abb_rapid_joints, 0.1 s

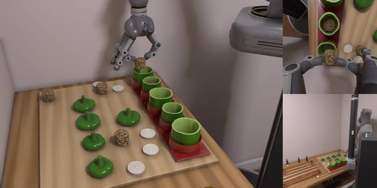R joints 5 33 19 122 -31 33 -22, 495 84 132, -1 -1 -100, 71 70 -1, 34, tips 0 -31 158, 30 104 173, 0 27 160, -30 100 174. Torso joints 912. Base. Camera 62 1021 569, 36 -79 -50, -91 -41 -1
MoveAbsJ [5.2,33.4,18.8,122.1,-31.5,33.0,-21.8], vmax, fine, tool0;
g_MoveTo 34.2;
Set_thumb [0.0,-30.8,158.2];
Set_index [30.3,103.6,172.6];
Set_middle [0.0,26.8,160.1];
Set_ring [-30.3,100.5,174.0];
Set_torso [911.8];
Set_base [0.0,0.0,0.0];

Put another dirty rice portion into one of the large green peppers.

MoveAbsJ [6.0,32.4,18.7,124.1,-31.3,32.3,-22.0], vmax, fine, tool0;
g_MoveTo 19.6;
Set_thumb [0.0,-27.8,156.9];
Set_index [30.3,103.5,172.7];
Set_middle [0.0,22.4,157.9];
Set_ring [-30.3,100.9,173.4];
Set_base [0.3,0.0,0.0];
